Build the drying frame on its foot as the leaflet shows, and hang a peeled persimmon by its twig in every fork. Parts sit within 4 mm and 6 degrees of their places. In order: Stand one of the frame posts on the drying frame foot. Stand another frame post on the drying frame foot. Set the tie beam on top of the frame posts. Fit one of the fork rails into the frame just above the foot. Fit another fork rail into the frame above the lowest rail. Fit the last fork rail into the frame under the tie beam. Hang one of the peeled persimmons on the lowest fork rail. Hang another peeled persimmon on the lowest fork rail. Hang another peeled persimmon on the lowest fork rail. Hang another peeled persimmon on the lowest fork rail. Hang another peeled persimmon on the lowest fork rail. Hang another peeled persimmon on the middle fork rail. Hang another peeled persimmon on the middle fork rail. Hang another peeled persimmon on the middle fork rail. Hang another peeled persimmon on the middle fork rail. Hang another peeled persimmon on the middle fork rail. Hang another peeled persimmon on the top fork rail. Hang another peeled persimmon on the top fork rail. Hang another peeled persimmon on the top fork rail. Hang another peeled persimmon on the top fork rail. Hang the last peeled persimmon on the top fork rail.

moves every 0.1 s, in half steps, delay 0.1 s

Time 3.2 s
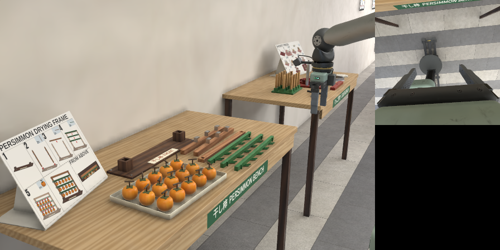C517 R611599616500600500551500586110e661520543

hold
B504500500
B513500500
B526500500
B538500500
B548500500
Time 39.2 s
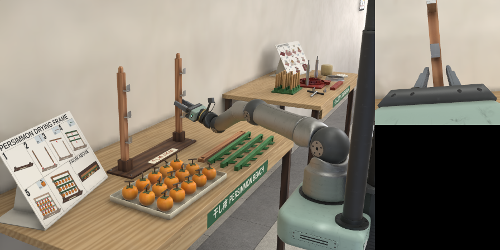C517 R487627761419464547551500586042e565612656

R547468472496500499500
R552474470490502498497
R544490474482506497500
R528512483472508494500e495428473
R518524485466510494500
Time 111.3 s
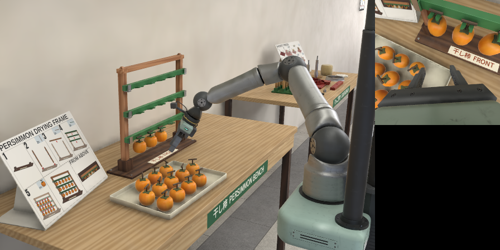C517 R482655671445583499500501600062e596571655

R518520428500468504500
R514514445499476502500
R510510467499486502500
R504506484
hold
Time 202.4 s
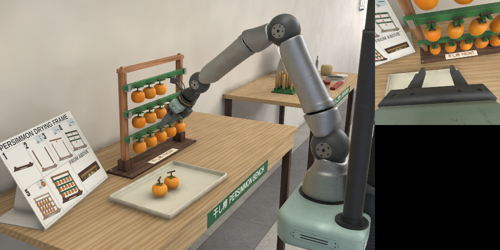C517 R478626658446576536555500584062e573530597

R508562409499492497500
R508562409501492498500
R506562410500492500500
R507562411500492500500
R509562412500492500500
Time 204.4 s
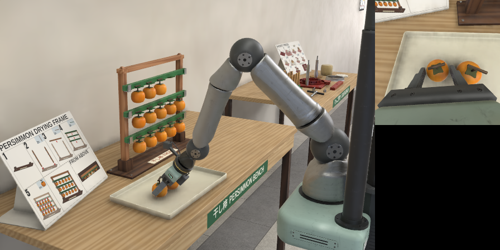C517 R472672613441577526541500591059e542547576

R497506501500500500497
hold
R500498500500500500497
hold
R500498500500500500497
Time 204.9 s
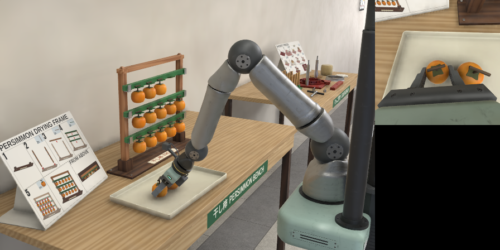C517 R472673613442577526541500591053e541548576

R500500500
hold
R500496500500500500497
R500482500
R500464500
R500438504
R501416513
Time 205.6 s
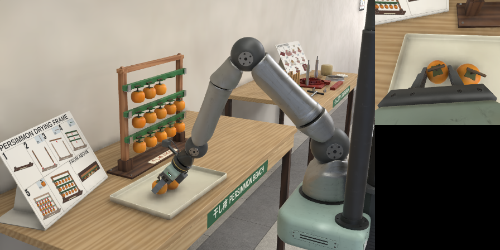C517 R472667613442577526541500591051e547542576

R507418539500502500500
R508430565500506500500
R510442583500508500500
R513446592500508500500
R512450599500508500500
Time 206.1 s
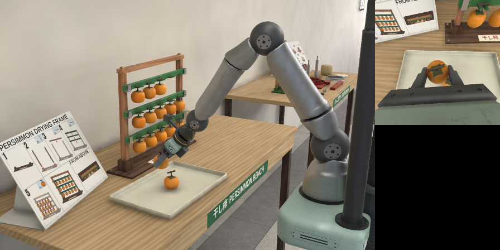C517 R474648629443577529545500589051e561534586

R512450599500508500500
R512450599500508500500
R512450599500508500500
R512450599499508502500
R513450597499508502500
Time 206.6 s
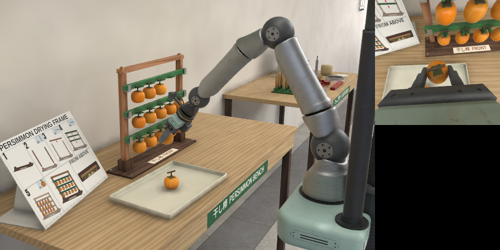C517 R477634656445577533552500586051e572533602

R512450599500508500500
R511450598502508501500
R513450597502508501500
R513452597500508500500
R512450599500508500500
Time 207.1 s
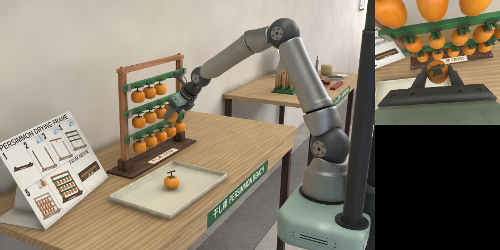C517 R481620684448577538558500581051e577536614

R512450599500508500500
R513450597501508503500
R513450597501508503500
R512452594500508500500
R510456587500508500500
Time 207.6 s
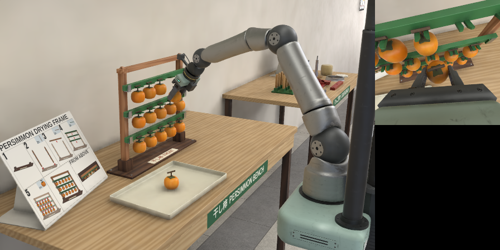C517 R485607708450576541564500577051e577541623

R510468566502506501500
R506478541502504501500
R502488518
hold
R500500500
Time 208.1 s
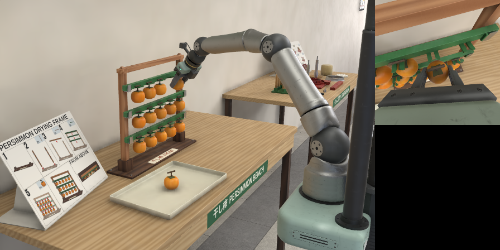C517 R487600723452577543567500574051e575548630

hold
R497500501
R489502507
R479504511
R473506516
R473504516
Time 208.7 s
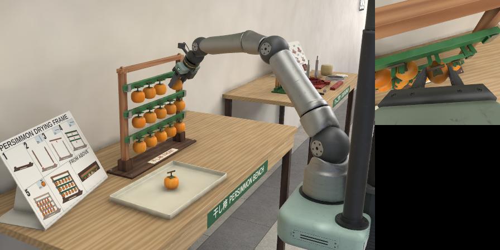C517 R484600725452576543567500574051e572551632

R474506514
R479506511
R488506508
R495506502
hold
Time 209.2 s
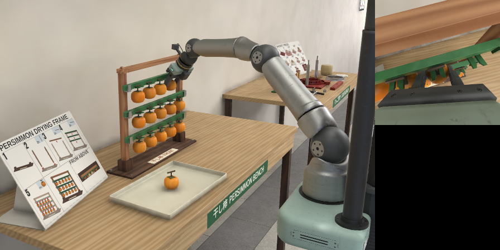C517 R478602728452576543567500574051e567558635

hold
hold
R500500500500500500511
hold
hold
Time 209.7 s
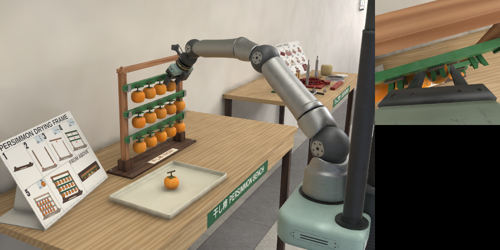C517 R478602728452576543567500574062e567558635

hold
hold
hold
R512484492
R523468479
R531464458501502503500
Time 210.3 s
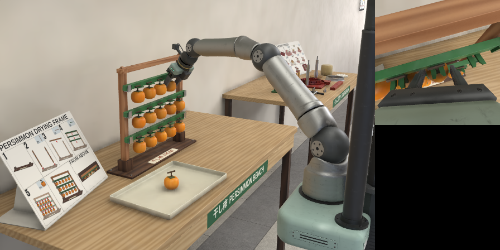C517 R481599726452576544567500574062e569554633

R531480441502504501500
R528508425500506500500
R519538415500508500500
R516554410500510500500
R515554409502510501500
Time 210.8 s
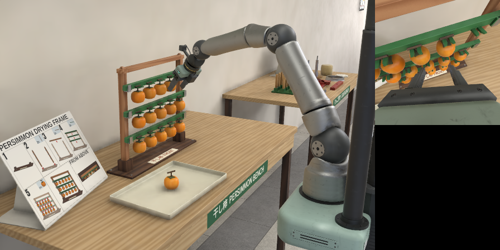C517 R487602708454575547571500570062e576540620

R516554410502508501500
R515556409500508500500
R514554411500510500500
R511554412500510500500
R507550417500508500500e475492435
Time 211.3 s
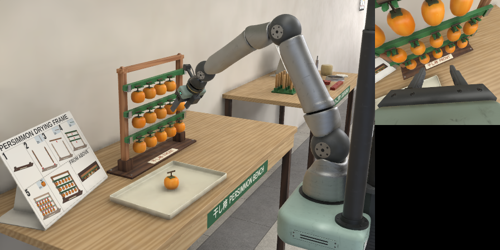C517 R491617683457574552577500563062e575531600

R506548426502508501500e471498436
R504546431502508501500e462504430
R501546430500508500500
R500546432500508500500
R499548427503508499500
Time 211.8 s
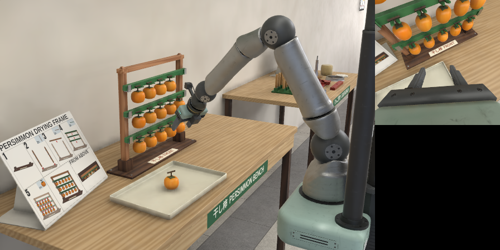C517 R492630663461573555582500558062e565531581

R496552419502510501500
R493556414502510501500
R493558416502510501500
R489560415502510501500
R490560413502510501500
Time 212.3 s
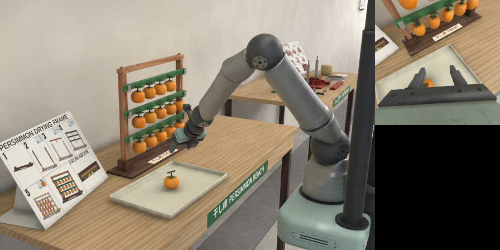C517 R490647638466572560587500549062e549544547

R492558418502510501500
R493556423502510501500
R493544440502508501500
R496528460
R499514480
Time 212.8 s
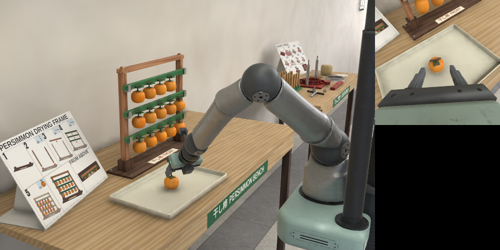C517 R488659620470571564591500542062e546557529

hold
hold
hold
R493518514
R484536530
R478548543500502500500
